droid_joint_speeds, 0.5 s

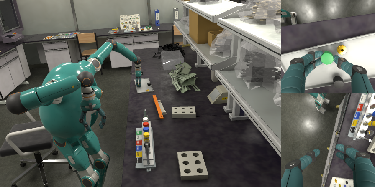R joints 81 104 -50 114 112 -100 3, 360 -398 1101, 0 0 -100, 85 53 0, 42, tips 0 -30 146, 12 29 146, -12 29 147. L joints 44 109 -90 74 -44 47 54, 216 726 826, 0 0 -100, -12 99 0, 25, tips 0 21 145, 12 -22 146, -12 -21 146. Torso joints 470. Base. Camera 901 -1269 1702, -29 86 -42, 95 29 -8

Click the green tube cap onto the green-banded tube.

[0.00, 0.00, 0.00, 0.00, 0.00, 0.00, 0.00, 0.67, 0.000, 0.000, 0.000, 0.000, 0.000, 0.000, 0.000, 0.000, 0.000, 0.08, 0.23, 0.20, 0.52, -0.41, 0.03, 0.38, 0.93, 0.000, -0.008, -0.005, 0.000, 0.009, -0.003, 0.000, 0.007, -0.003, 0.000, 0.000, 0.000, 0.000]
